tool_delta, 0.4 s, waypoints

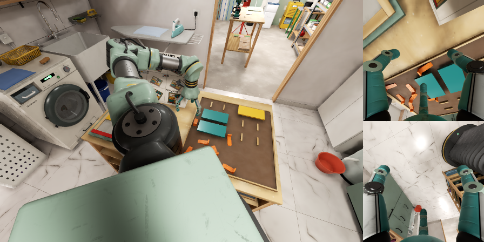R 460 376 -423, 0 100 0, -33 0 95, 142, tips 0 -82 147, 71 41 147, -71 41 147. L 42 553 561, -2 100 -3, 32 3 95, 109, tips 0 62 147, 54 -31 147, -54 -31 147. Base. Head 71 50. Camera 643, 0 76 64, 100 0 0

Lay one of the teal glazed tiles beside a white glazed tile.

R500500500500500500500 L367529517497499500500t500501500i500500500m500499500 B500500500 E500500
